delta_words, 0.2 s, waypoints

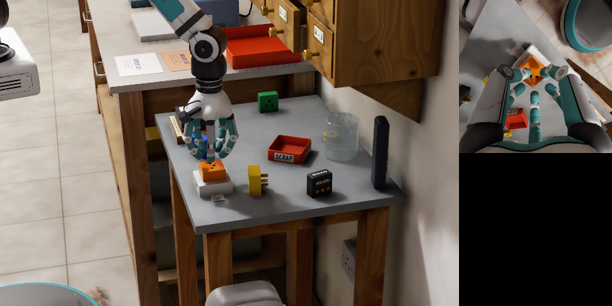R -67 779 1554, -3 100 -2, -7 2 100, 38, tips 0 -28 148, 26 -9 149, 15 22 149, -17 20 148, -26 -9 148. Base. Camera 872, -1 45 89, 100 3 0

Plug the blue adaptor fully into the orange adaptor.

R left 11 up 11 away 30 tipnear 5 cw 9 tipleft 3 open 29t500484499i515497498m510513498r491515499l485497499 B500500500
